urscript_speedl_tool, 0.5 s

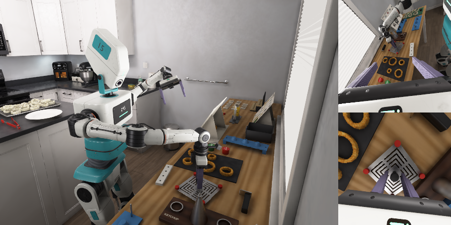R 146 657 861, 0 100 -1, -3 -1 -100, 46. L 33 338 1304, 22 59 -78, -93 37 1, 128. Base. Camera 1566, 0 32 95, 100 0 0

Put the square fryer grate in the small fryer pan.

speedl(in_tool([0.001, 0.001, 0.001, 0.05, 0.29, -0.61]), a=5) # right
rq_move(163) # right
speedl(in_tool([0.000, 0.000, 0.000, 0.00, 0.00, 0.00]), a=5) # left
rq_move(0) # left
set_base([0.000, 0.000, 0.000])
